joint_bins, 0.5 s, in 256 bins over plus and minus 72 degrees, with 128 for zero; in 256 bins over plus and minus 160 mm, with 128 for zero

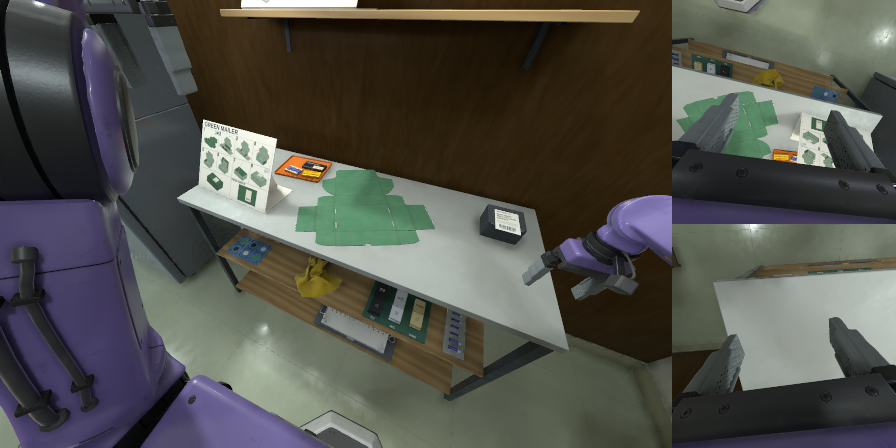R joints 102 55 82 82 -44 -111 59, 569 -331 162, -1 7 -100, -7 100 7, 94. L joints 162 -10 -56 62 86 -152 19, 388 421 544, 0 0 -100, 0 100 0, 94. Torso joints 752. Base. Head 22 44. Camera 127 31 622, 67 27 -69, 38 -93 0

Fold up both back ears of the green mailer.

128 128 128 128 128 128 128 255 128 128 128 128 128 128 128 255 128 128 128 158 128 128
